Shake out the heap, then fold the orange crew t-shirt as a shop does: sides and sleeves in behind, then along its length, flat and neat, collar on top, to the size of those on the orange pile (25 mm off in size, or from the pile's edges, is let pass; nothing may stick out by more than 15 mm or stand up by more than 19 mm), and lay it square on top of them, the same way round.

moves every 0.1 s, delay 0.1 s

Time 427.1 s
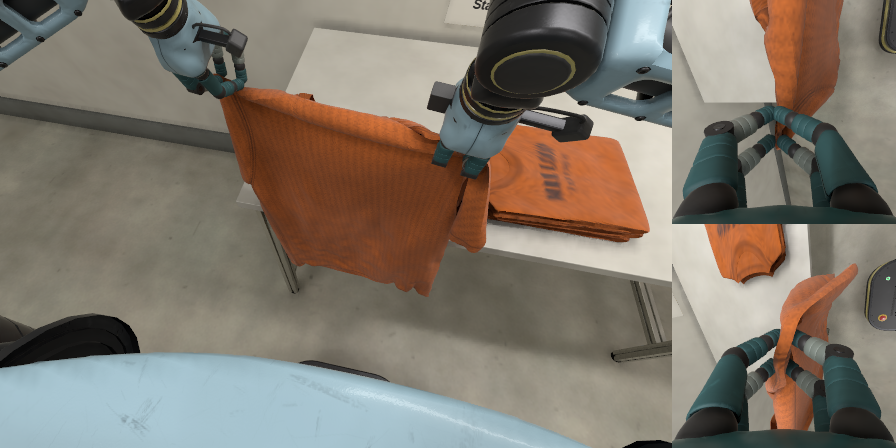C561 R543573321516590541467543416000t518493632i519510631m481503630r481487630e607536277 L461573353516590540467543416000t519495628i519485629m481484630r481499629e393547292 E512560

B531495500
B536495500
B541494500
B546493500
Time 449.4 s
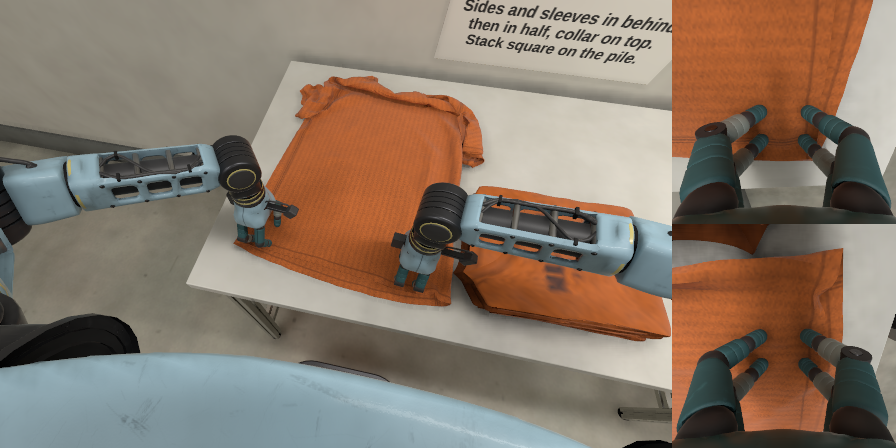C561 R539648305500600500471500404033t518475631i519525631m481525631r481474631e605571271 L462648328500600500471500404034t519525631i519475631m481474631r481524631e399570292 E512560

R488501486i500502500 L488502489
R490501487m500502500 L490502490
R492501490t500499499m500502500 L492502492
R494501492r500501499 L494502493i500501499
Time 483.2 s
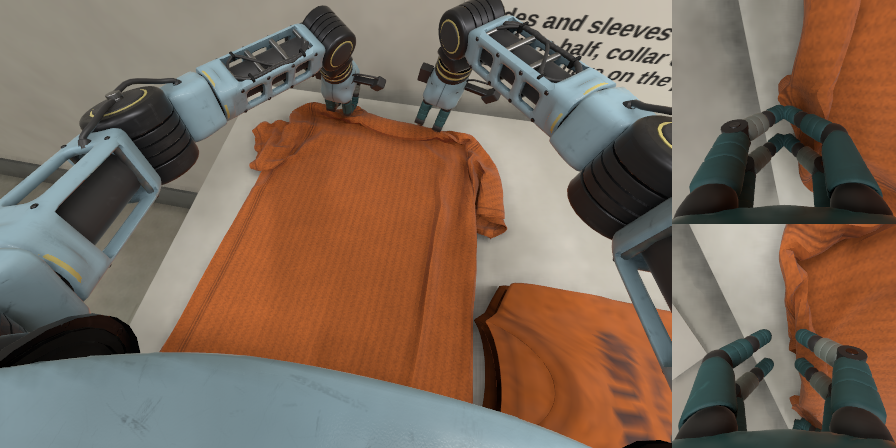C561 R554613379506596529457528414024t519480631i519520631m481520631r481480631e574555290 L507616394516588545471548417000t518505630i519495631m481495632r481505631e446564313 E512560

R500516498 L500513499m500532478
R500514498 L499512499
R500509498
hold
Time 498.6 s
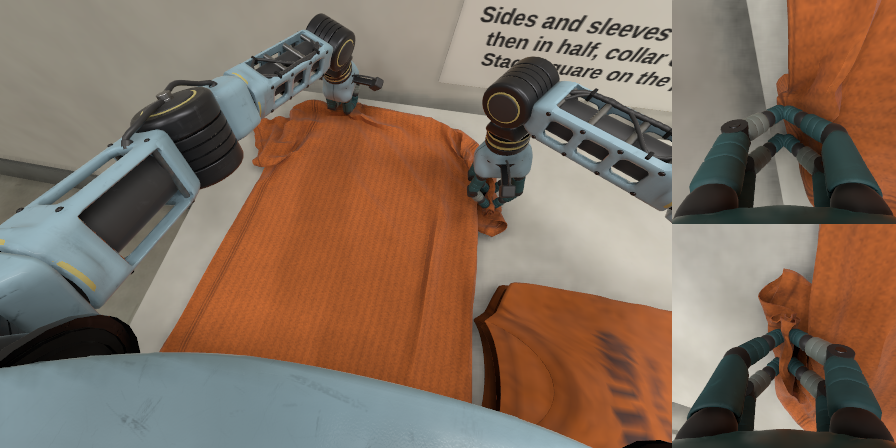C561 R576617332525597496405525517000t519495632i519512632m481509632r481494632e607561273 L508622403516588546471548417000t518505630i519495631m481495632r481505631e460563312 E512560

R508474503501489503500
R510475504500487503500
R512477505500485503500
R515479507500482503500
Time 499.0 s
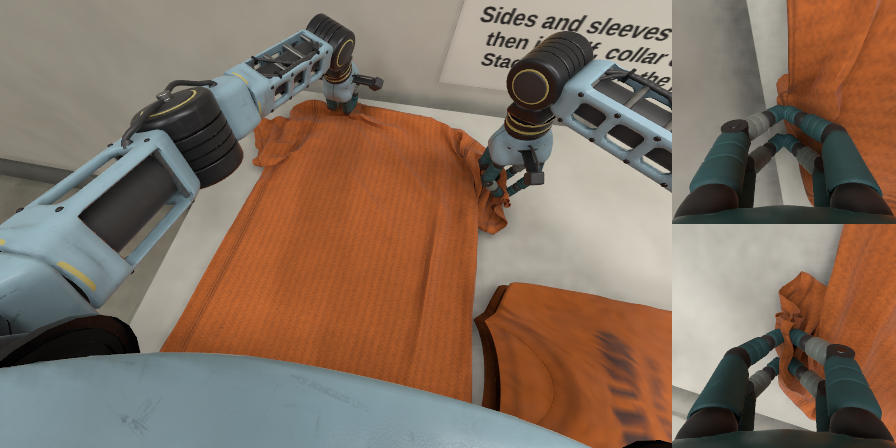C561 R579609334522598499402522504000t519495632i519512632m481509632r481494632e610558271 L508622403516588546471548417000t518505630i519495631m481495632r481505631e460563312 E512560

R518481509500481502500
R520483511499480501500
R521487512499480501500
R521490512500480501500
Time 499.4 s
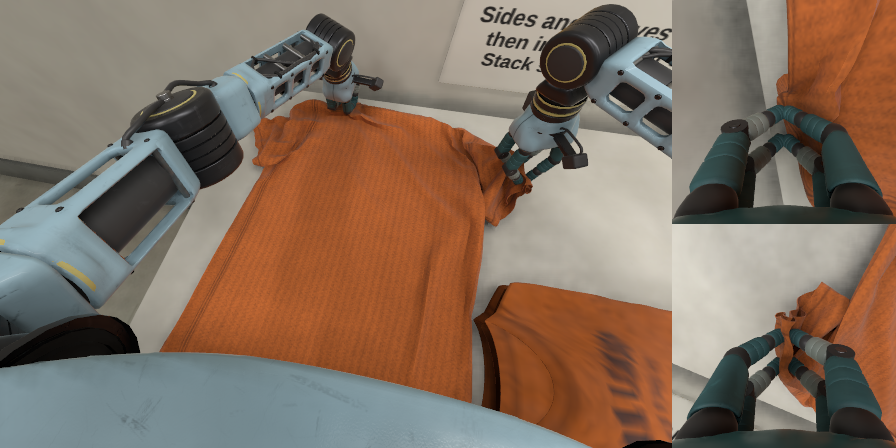C561 R585603337519598503403519483000t519495632i519512632m481509632r481494632e612555269 L508622403516588546471548417000t518505630i519495631m481495632r481505631e460563312 E512560

R520494512500479501500
R520497512500479500500
R520499512500479500500
R520501512501480500500
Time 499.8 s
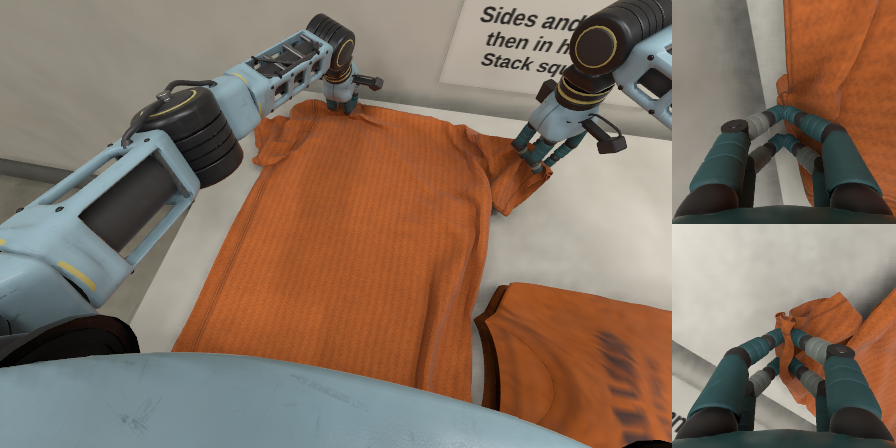C561 R591602342516598507410517460000t519495632i519511632m481509632r481494632e613553268 L508622403516588546471548417000t518505630i519495631m481495632r481505631e460563312 E512560

R520502512501480500500e501497500
R519504512501480500500e501497499
R516505511501482500500
R513505508501486499500
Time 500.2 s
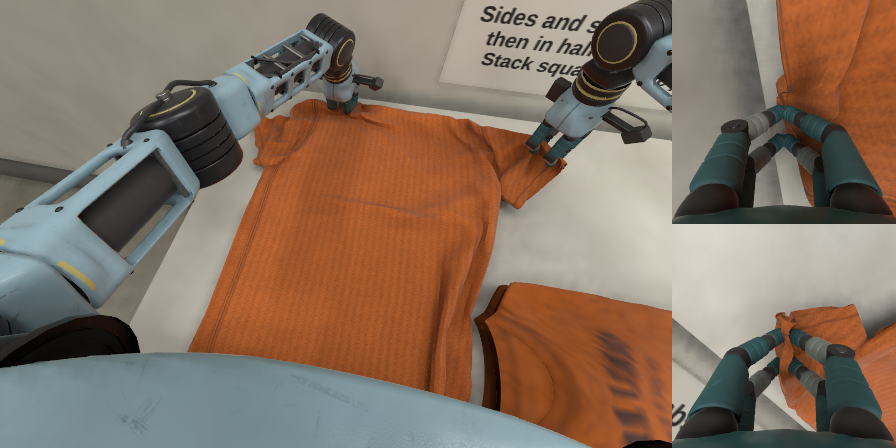C561 R598603346513599510421517441000t519495632i519511632m481509632r481494632e614552267 L508621403516588546471548417000t518505630i519495631m481495632r481505631e460563312 E512560

R508503505501491499500
R504501502
hold
hold
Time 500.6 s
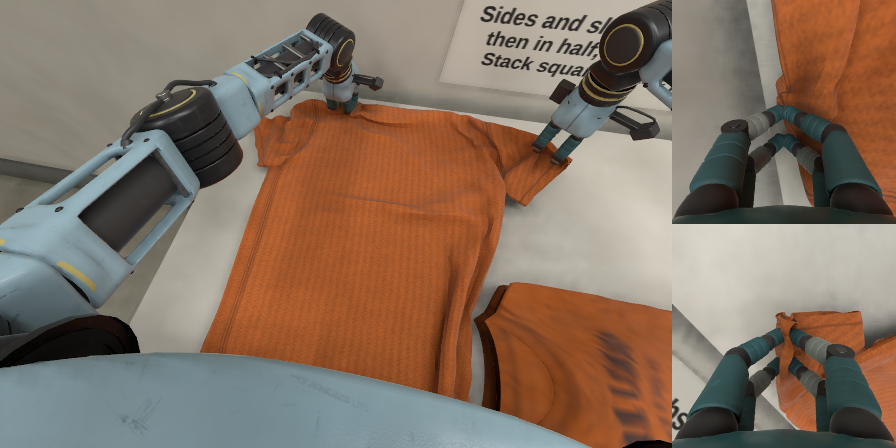C561 R601604348513598512428518433000t519495632i519511632m481509632r481494632e614552267 L508621403516588546471548417000t518505630i519495631m481495632r481505631e460563312 E512560

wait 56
R500503500499500501500
R502507500
R504513502499500501500
R506517502499500501500
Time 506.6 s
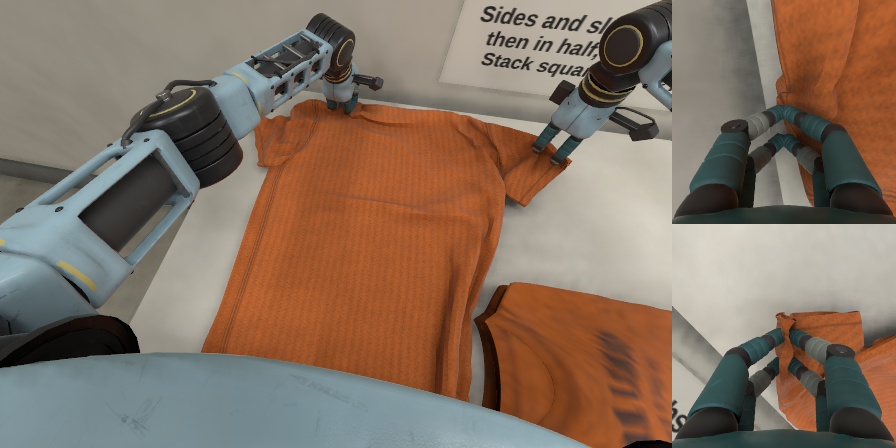C561 R601605348512599512428517433000t519495632i519511632m481509632r481494632e614553267 L508621403516588546471548417000t518505630i519495631m481495632r481505631e460563312 E512560

R506520503498500502500
R506521502
R506521502
R505520501
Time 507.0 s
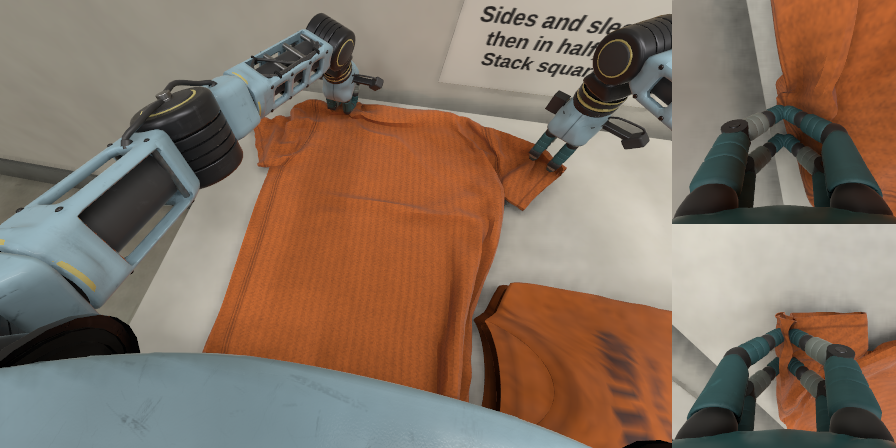C561 R603611349510599510427514433000t519495632i519511632m481510632r481494632e612555268 L508621403516588546471548417000t518505630i519495631m481495632r481505631e460563312 E512560

R504518500500500500500
R502514500
R501509500
hold
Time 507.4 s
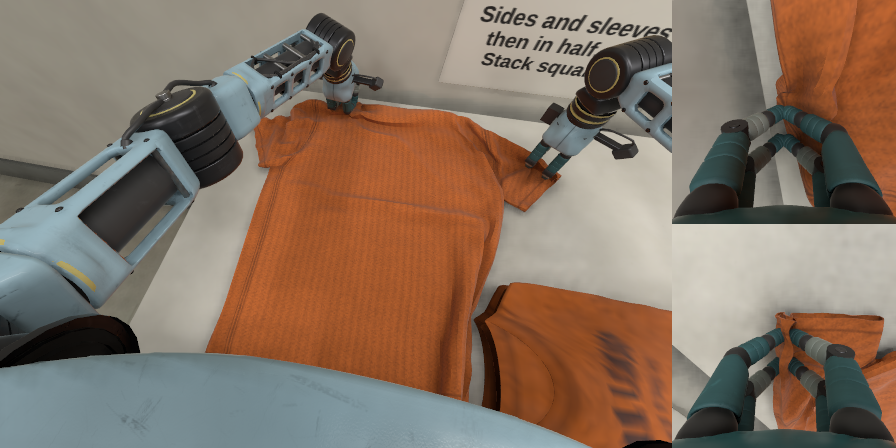C561 R605618350510599509427514433000t519495632i519511632m481510632r481494632e612558269 L508621403516588546471548417000t518505630i519495631m481495632r481505631e460563312 E512560

hold
hold
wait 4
Rt499523486i500467480m500467479r500532478 L498493498t500482489i500530479m500531478r500470479
Rt499512492i500478488m500479487r500520487 L498485497t500492494i500518488m500519487r500482488
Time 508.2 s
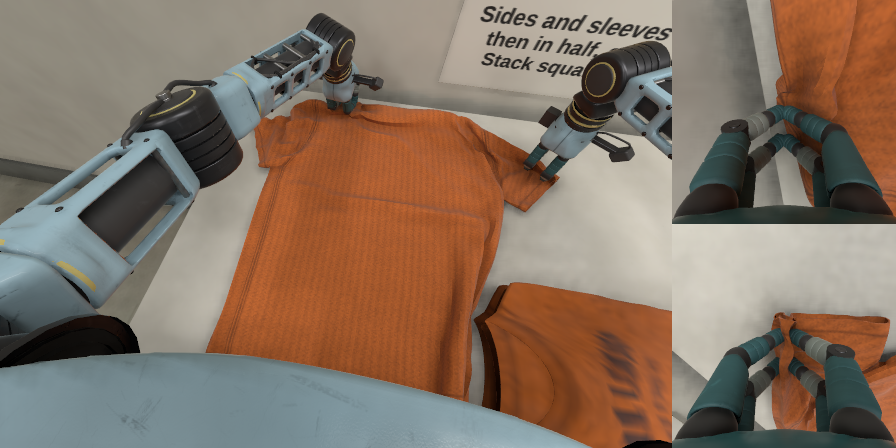C561 R605619350510599509427514433000t519495632i519511632m481510632r481494632e611558269 L508621403516588546471548417000t518505630i519495631m481495632r481505631e460563312 E512560

Rt499492498i500499497m500500496r500497496 L498475496t500509499i500496497m500496497r500504497
Rt499480499i500513499m500515499r500482499 L497468493500501501500t500519501i500480500m500481500r500519500
Rt500479500i500517500m500517500r500479500 L493465490498501502500t500518502i500479502m500480501r500520501
R500499499m500517501r500482501 L489465487495502503500i500483502m500484501e484484504
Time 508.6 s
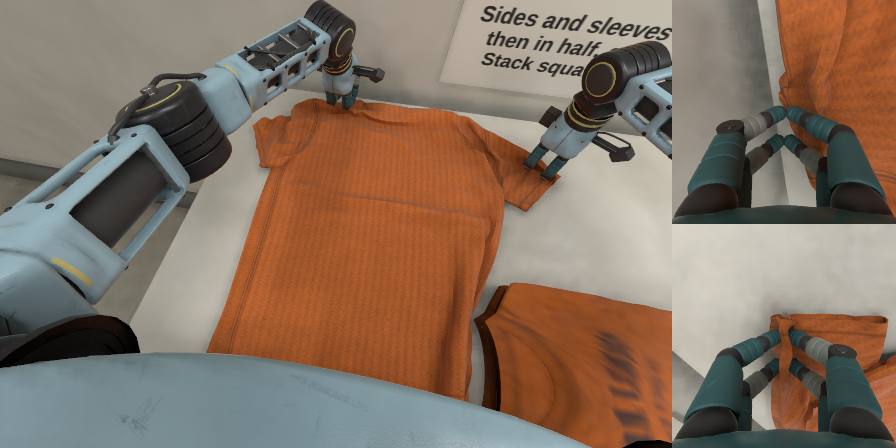C561 R605619350510599509427514433008t518488630i519512630m481512630r481490630e611558268 L507615402516588546471548417005t518513629i519492629m481491630r481509630e456562313 E512560

R502499501t500495500i500507500m500508500r500492500 L482466484494503503500m500492500r500508500
R505499504m500502500r500498500 L476468482493503503500
R508499507t500501500m500499500 L471472479493503504500
R510498510r500501500 L469477478492504504500
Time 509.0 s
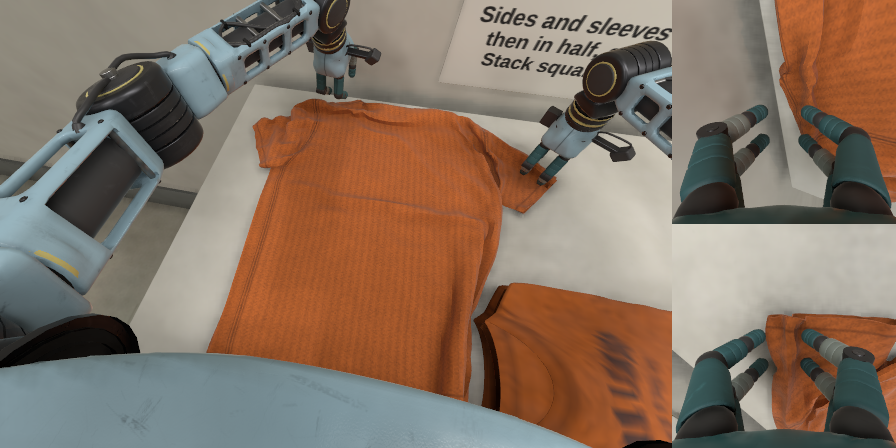C561 R606619350510599509427513433036t519474631i519526631m481527631r481474631e611558269 L503604397514590541467543416034t518525631i519475631m481475631r481525631e447557314 E512560

R512498511 L470483477492505504500
R514498512 L471488477492507504500
R514495512 L472492477493508505500
R513491511 L473495477493510505500
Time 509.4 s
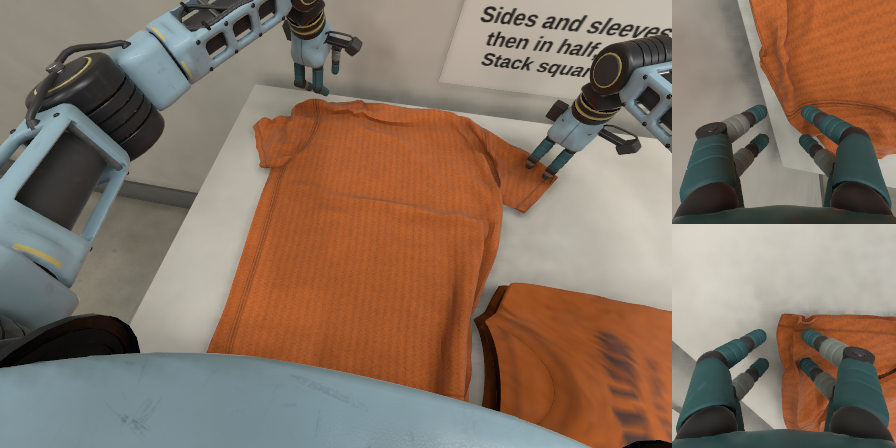C561 R610619354509599509427513433036t519474631i519526631m481526631r481474631e608558272 L493598390512594533461535415034t518525631i519475631m481475631r481526631e437556314 E512560

R510482509 L473496477493511506500
R505473505501501499500 L473496476493511505500
R498463498501504500500 L472496476493511506500
R489455491501508500500 L472497475493511505500e478497494
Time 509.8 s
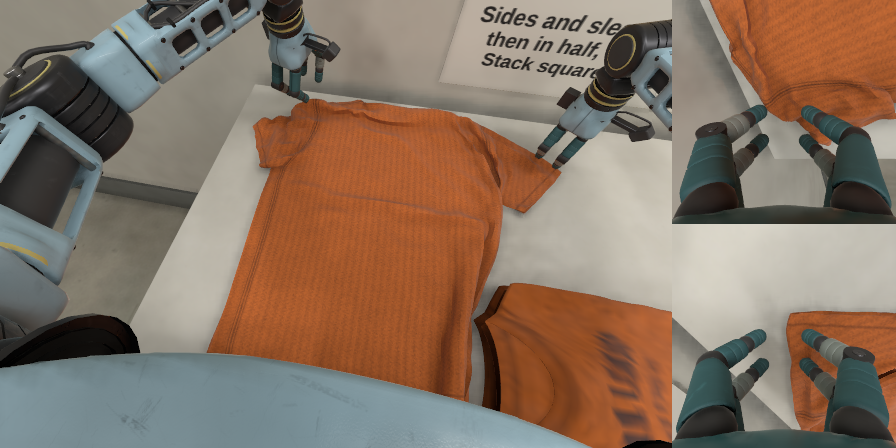C561 R614614358510599509427513433036t519474631i519526631m481526631r481474631e605556275 L484596383509596525450526418034t518525631i519475631m481475631r481526631e428556312 E512560

R479456482501511502500 L472497474493511505500e477494493
R470460474501514503500 L471498474493511505500e478495493
R465471467500515504500e520491479 L471498473493511505500
R463480463499515505500 L471499473493511505500
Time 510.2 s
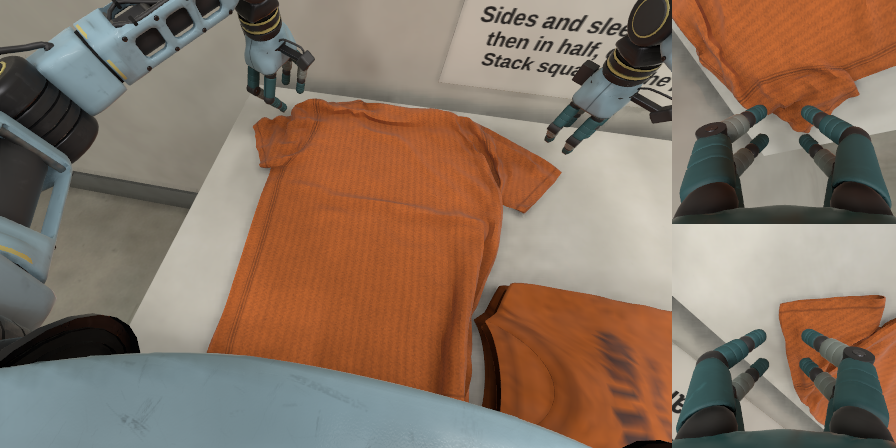C561 R609600354510599510420514441036t519474631i519526631m481526631r481474631e610551271 L475595375506598518438518423034t518525631i519475631m481475631r481526631e420554310 E512560

R467489465498514505500 L475499476494510505500
R473495469498512505500 L480499481495508504500
R483499479498509503500 L488500488
R491500488
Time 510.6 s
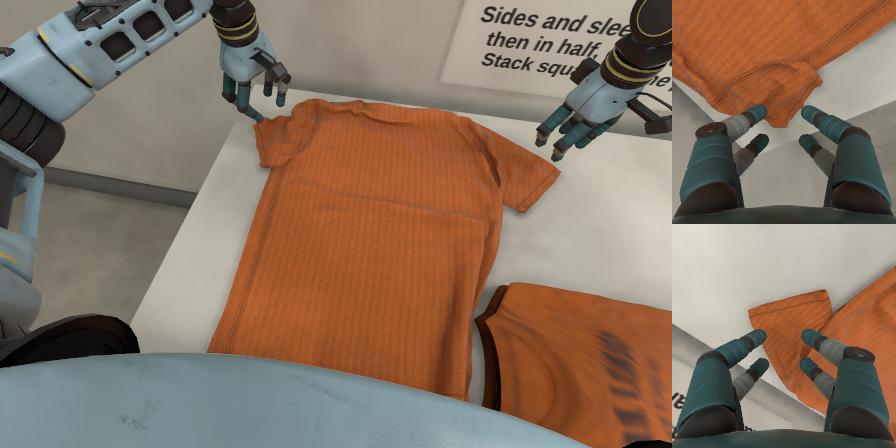C561 R598595343507599509411510455036t519474631i519526631m481526631r481474631e616550265 L467595367503599511429510430034t518525631i519475631m481475631r481526631e413554307 E512560

hold
hold
hold
hold
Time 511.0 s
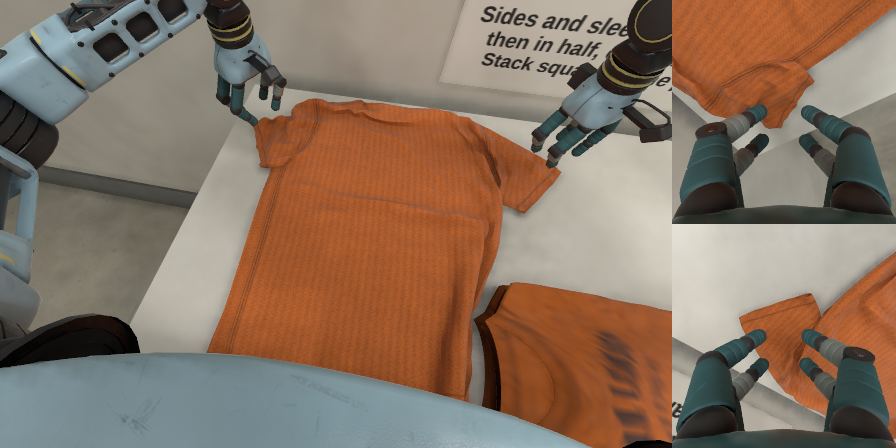C561 R596595340506600507409508459036t519474631i519526631m481526631r481474631e617550264 L465595365502600509428508431034t518525631i519475631m481475631r481526631e412554306 E512560

R500497498 L500497499
R500492499e499492501 L500491499e503493501
R500483499e499483501 L500483499e503484502
R500474499e499475502 L499474499e502476501
R500467498e499471502 L499467499e503472502
